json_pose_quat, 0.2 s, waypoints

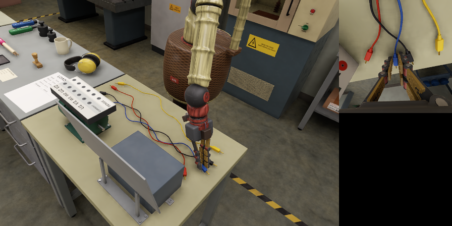R 547 446 25, 8 32 -94, -97 24 0, 13. Camera 1095 699 757, -60 -47 -65, -67 74 7
{"arm": {"position": [0.547, 0.446, 0.025], "rotation": [0.130, -0.606, 0.778, 0.104], "gripper": 0.013}}

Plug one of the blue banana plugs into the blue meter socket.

{"arm": {"position": [0.548, 0.444, 0.038], "rotation": [0.130, -0.599, 0.784, 0.103], "gripper": 0.000}}
